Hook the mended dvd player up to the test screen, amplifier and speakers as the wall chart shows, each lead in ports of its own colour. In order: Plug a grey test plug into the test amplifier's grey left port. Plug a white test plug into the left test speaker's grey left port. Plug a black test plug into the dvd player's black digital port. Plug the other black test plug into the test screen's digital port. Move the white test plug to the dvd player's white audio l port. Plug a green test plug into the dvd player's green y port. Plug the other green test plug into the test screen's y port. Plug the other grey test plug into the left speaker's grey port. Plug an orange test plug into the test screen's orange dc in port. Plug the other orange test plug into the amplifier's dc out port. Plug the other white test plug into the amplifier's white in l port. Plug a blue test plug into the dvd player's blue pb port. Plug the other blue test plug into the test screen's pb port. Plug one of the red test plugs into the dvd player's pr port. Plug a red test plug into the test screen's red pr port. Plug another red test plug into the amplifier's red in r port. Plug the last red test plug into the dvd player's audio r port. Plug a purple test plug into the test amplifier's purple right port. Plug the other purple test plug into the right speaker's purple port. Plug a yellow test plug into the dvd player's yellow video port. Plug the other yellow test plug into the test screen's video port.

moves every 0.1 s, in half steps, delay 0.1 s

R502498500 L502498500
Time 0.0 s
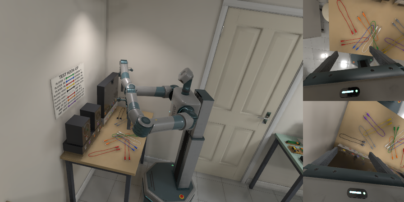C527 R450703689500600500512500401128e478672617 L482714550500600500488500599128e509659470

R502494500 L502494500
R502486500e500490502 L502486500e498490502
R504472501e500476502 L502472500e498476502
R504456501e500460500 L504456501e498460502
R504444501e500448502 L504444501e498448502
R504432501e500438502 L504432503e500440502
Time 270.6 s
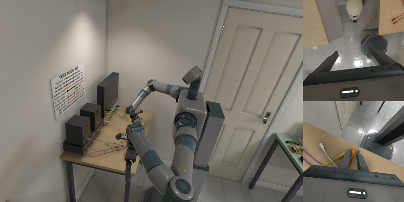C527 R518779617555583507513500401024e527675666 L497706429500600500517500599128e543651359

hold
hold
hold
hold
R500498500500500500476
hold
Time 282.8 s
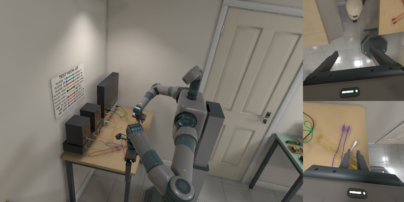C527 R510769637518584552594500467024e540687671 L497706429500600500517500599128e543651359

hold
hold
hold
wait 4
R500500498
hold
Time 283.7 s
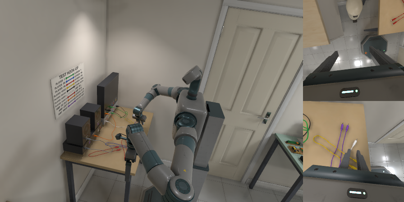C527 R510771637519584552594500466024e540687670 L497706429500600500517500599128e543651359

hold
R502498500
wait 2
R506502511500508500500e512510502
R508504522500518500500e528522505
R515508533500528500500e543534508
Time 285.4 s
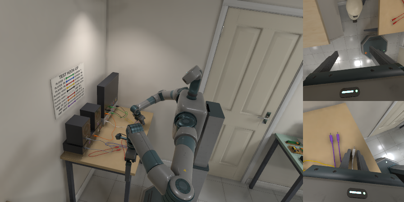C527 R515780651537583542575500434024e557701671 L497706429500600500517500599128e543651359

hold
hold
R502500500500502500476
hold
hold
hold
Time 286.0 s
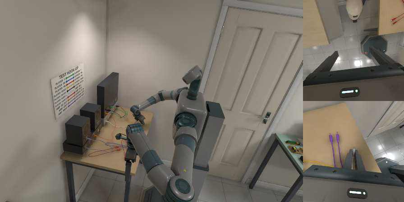C527 R515780651537583541575500434010e557701671 L497706429500600500517500599128e543651359

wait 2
R502496500
R502482500
R500462500498498502500
R493434495497494504500
R482416485493486505500
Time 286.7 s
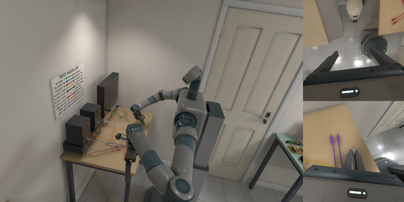C527 R515775651536584541576500435010e557699673 L497706429500600500517500599128e543651359

R458420464491468507500
R434438446488450508500
R414460432486436508500
R406472425485430505500
R404476422485426505500
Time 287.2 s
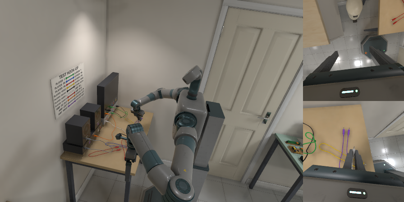C527 R501763640517589543593499464010e550696671 L497706429500600500517500599128e543651359

R402476420485426505500e437486477
R404472422485426503500e432466482
R402470422487426502500e428460479
R402464422490426500500e431464476
R404462422494426499500e434474470
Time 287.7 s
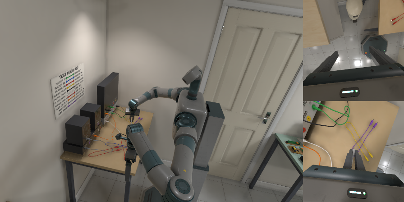C527 R481758623494593537598499518010e536691666 L497706429500600500517500599128e543651359

R402462422498426500500e433476466
R402466422500426502500
R402472422503426505500
R402480422507426507500
R402490422508426512500
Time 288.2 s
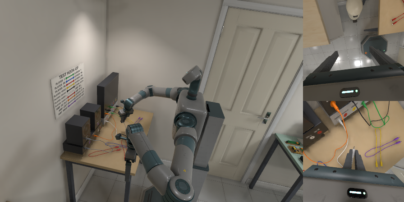C527 R460752606476592529575499566010e522687658 L497706429500600500517500599128e543651359

R402498422508426514500
R404504422507426516500e465492469
R404510424507428517500e468492472
R402528436507436517500
R401546450505446517500
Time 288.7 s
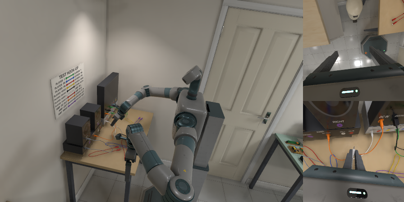C527 R439753590455587517533499594010e514685651 L497706429500600500517500599128e543651359

R411562472502464514500
R426566491500480512500
R447558503
R464544508
R483526507
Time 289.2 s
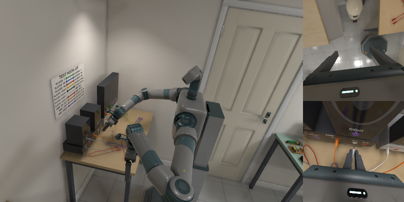C527 R424765586446584509517500599010e512691645 L497706429500600500517500599128e543651359

R493512505
hold
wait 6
R504498503
hold
hold
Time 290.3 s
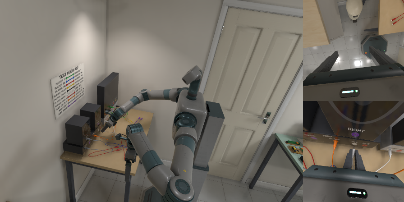C527 R423767587446584509517500599010e512692645 L497706429500600500517500599128e543651359

hold
R500498502
R495498503
R491498503
R489498504
R489498504
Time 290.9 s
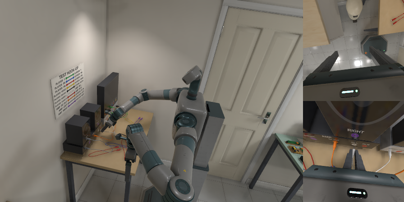C527 R422767587446584509517500599010e512692644 L497706429500600500517500599128e543651359

R489498504
R489498504
R489498502
R487498504
R487496506
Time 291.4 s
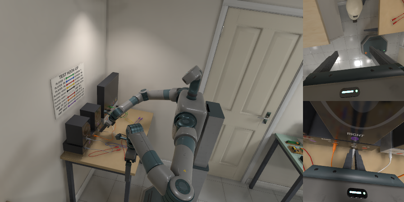C527 R419767587447584509517500599010e511692643 L497706429500600500517500599128e543651359

R487496506
R487496506502500502500
R485496505
R481496507e490494490
R479496506e490494490
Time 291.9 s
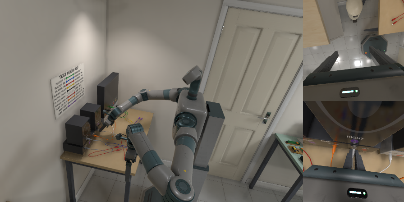C527 R417767588447584509517500599010e510691642 L497706429500600500517500599128e543651359

R479496506e490494490
R479496506
R502498502500500502500
hold
hold
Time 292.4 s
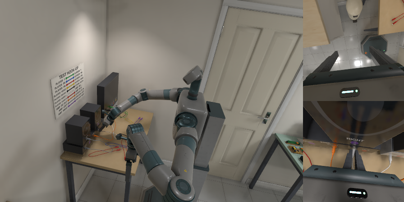C527 R417768588448585509517500599010e509691642 L497706429500600500517500599128e543651359

hold
hold
hold
R500496502501500504500
hold
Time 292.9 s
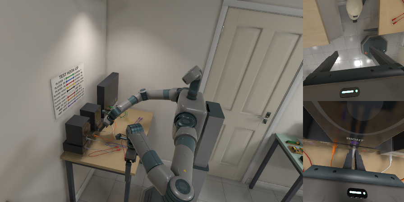C527 R417768588447585509517500599010e509691642 L497706429500600500517500599128e543651359

hold
hold
hold
R502498500500500500500
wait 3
R502498502500500502514
R502496502
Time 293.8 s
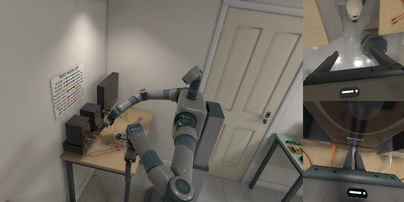C527 R417767588447584510517500599024e509691642 L497706429500600500517500599128e543651359

R504496503500500502500
hold
R502498502
hold
R504494501
R514480498
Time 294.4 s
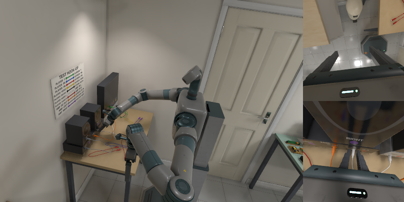C527 R417767588446584510517500599024e510691642 L497706429500600500517500599128e543651359

R531460495500498502500
R550440491500490500500
R564434485500476500500
R571448478500452500500
R570472472500432500500e547460567
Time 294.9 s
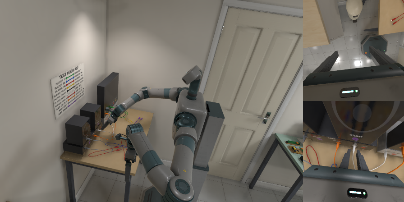C527 R426757585445583503505500600024e514686650 L497706429500600500517500599128e543651359

R566492469500418500500e548460563
R562502468498414500500e543460554
R560506468498412500500e535456545
R558506468498412500500
R558506468498412500500
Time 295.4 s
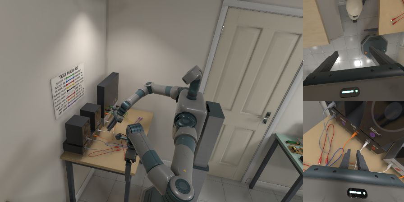C527 R439757579453584472448499585024e522678661 L497706429500600500517500599128e543651359

R556506469498414500500e494448509
R552506471498418500500e487454502
R550504472498420500500e483474493
R552504471498418500500
R554504469498416500500
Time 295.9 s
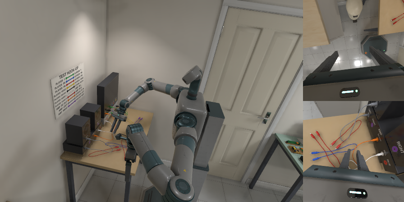C527 R450759573478584450409500541024e521671662 L497706429500600500517500599128e543651359

R558506468498412500500
R559506466498410500500
R559506466498410500500
R559506466498412500500
R558506468500412500500
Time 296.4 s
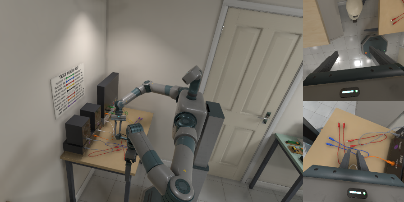C527 R462760566512583446402500479024e515676655 L497706429500600500517500599128e543651359

R560506468500412500500e441512431
R558506470500412500500e438508424
R558508470500412500500e437506418
R558508470500412500500
R556510471500416500500
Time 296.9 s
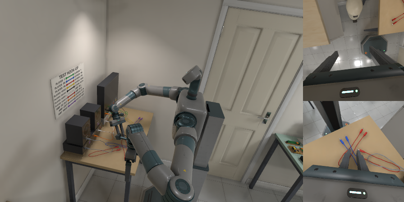C527 R474762559542583463434500425024e503678640 L497706429500600500517500599128e543651359

R547520476500428500500
R540532481500442500500
R526540488502462500500
R515540495502480500500
R506528499
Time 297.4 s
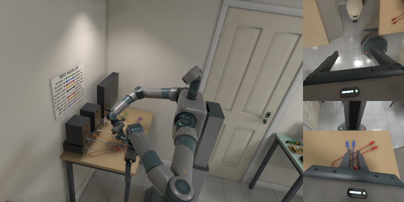C527 R481769555553583483468500405024e497682628 L497706429500600500517500599128e543651359

R504516501500498500500
hold
hold
hold
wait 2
R517502497
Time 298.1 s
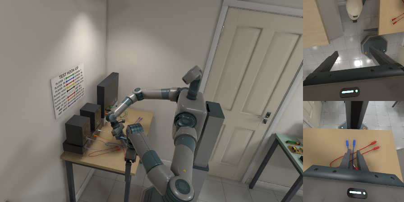C527 R481771555553583483469501405024e497683627 L497706429500600500517500599128e543651359

R532506491500498500500
R549514486
R558518484500496500500
R558528484e508516503
R549534486
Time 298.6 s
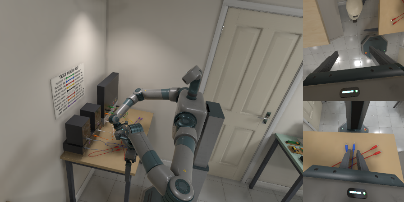C527 R490774552553583484470501405024e498686628 L497706429500600500517500599128e543651359

R536536490
R523532494
hold
hold
R502502500
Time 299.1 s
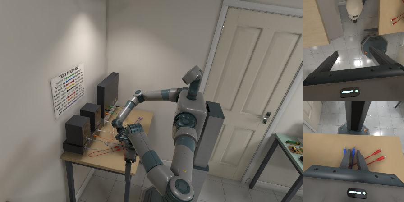C527 R494780551553583484470501404024e499689627 L497706429500600500517500599128e543651359

hold
hold
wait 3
R502498502500500500476
hold
hold
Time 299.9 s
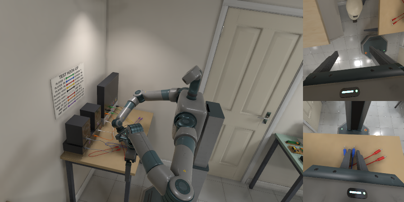C527 R494780551553583484470501404010e499689627 L497706429500600500517500599128e543651359

hold
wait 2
R502488500
R502472500
R502444502500502500500
R500412502500504500500
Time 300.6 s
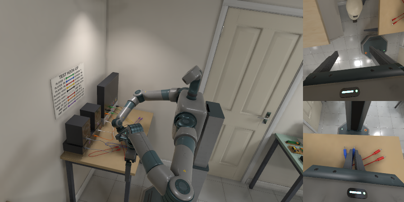C527 R494778551553583484470501404010e499687628 L497706429500600500517500599128e543651359

R492382501498514500500
R484360499498528498500e504426545
R474350499497544495500e512418557
R468348498497554493500
R464350498497560493500
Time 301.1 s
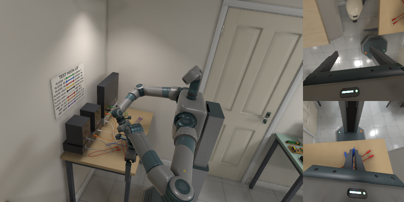C527 R491752550550583474454500411010e501671639 L497706429500600500517500599128e543651359

R462350497495564495500
R464348498495564495500
R466346498495562495500e542422560
R470344499494562497500e539418554
R472342499494560497500e541414546
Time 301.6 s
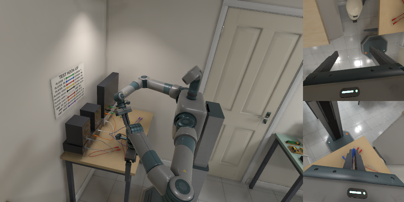C527 R483721549535581453419501441010e508655652 L497706429500600500517500599128e543650359

R476342500494558497500e545416544 Le494504501
R480340499494556497500e546414539
R482340499494556499500e547414533
R486338500494554499500e548408527
R486340500494554499500
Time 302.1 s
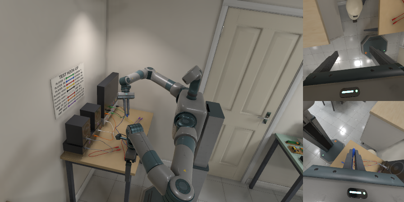C527 R477688549513579440402501479010e518636660 L497706429500600500517500599128e543651359

R488342500494552499500
R490354500496548501500
R492372501496542501500
R494398501496534501500e531436497
R496422501498524500500
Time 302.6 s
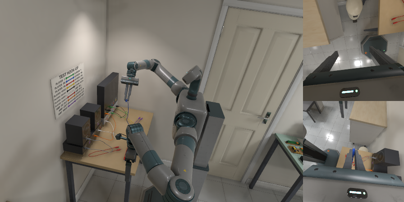C527 R474657549491577436401500514010e527619662 L497706429500600500517500599128e543651359

R498448502498516500500
hold
hold
hold
R504498501500500502500
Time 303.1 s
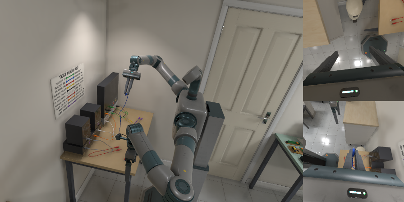C527 R473649549486576437403501523010e529615661 L497706429500600500517500599128e543651359

R504498501
hold
hold
hold
hold
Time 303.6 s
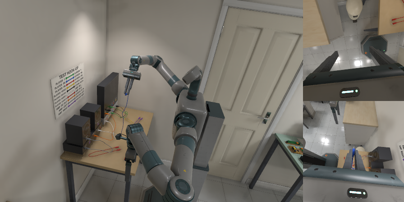C527 R474649548485576437403500523010e529615661 L497706429500600500517500599128e543651359

hold
hold
hold
hold
hold
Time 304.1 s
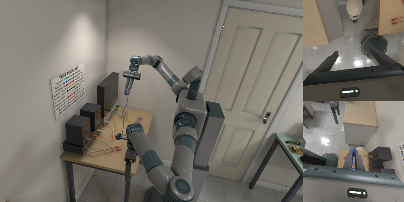C527 R473649548485576437403500523010e529615661 L497706429500600500517500599128e543651359

hold
hold
hold
hold
hold
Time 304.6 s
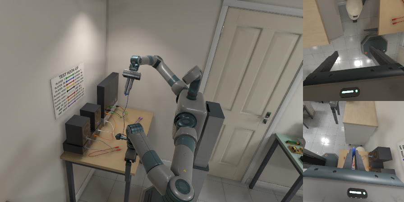C527 R473649548485576437403500523010e529615661 L497706429500600500517500599128e543651359

hold
hold
hold
hold
hold
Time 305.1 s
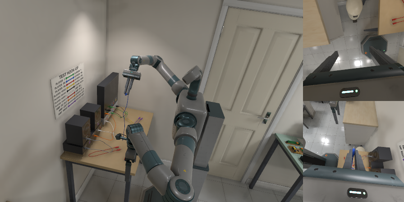C527 R473649548485576437403500523010e529615661 L497706429500600500517500599128e543651359

hold
hold
hold
hold
hold
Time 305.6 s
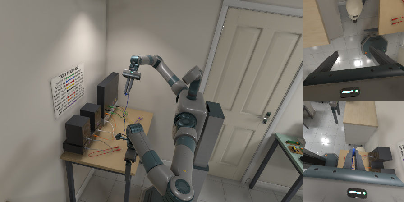C527 R473649548485576437403500523010e529615661 L497706429500600500517500599128e543651359

hold
hold
hold
hold
hold
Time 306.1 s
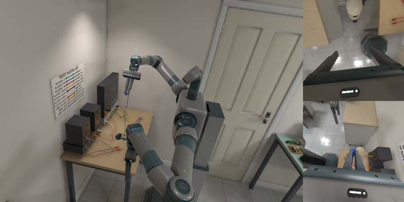C527 R473649548485576437403500523010e529615661 L497706429500600500517500599128e543651359

hold
hold
hold
hold
hold
